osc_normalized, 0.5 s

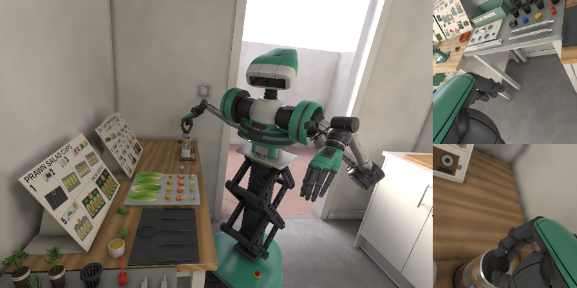R 64 -575 950, 1 -1 -100, 31 -95 1, 15, tips 16 32 123, 25 61 125, 7 63 125, -10 43 56, -22 42 51. L 371 386 1064, 0 0 -100, -100 0 0, 96, tips 15 12 123, 21 -106 124, 4 -106 125, -13 -107 122, -28 -104 102. Base. Camera 1052 570 1397, -71 -62 -33, -68 73 10

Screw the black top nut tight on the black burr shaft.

[-0.004, 0.004, 0.006, 0.000, 0.000, 0.000, 0.63, -0.051, -0.195, 0.083, 0.020, 0.105, 0.039, 0.007, 0.112, 0.047, 0.000, 0.000, 0.000, 0.000, 0.000, 0.000, 0.000, 0.000, 0.000, 0.000, 0.000, 0.000, -1.00, 0.000, 0.000, 0.000, 0.000, 0.000, 0.000, 0.000, 0.000, 0.000, 0.000, 0.000, 0.000, 0.000, 0.000, 0.000, 0.000, 0.000, 0.000]
